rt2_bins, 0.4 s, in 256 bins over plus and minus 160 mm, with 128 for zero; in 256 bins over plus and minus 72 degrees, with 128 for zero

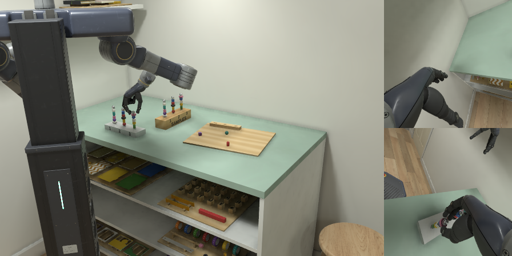R 474 -250 122, 0 -1 -100, 10 99 -1, 21, tips 14 29 124, 24 65 125, 6 65 125, -10 41 66, -22 40 59. L 495 182 246, 0 0 -100, -100 0 0, 96, tips 15 12 123, 21 -106 124, 4 -106 125, -13 -107 122, -28 -104 102. Base. Camera -1255 -245 683, 92 -15 -36, -17 -98 -2

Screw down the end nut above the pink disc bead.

0 129 129 128 128 129 208 226 129 133 128 127 123 128 128 123 128 128 128 128 129 127 129 128 128 128 128 128 128 0 128 128 128 128 128 128 128 128 128 128 128 128 128 128 128 128 128 128
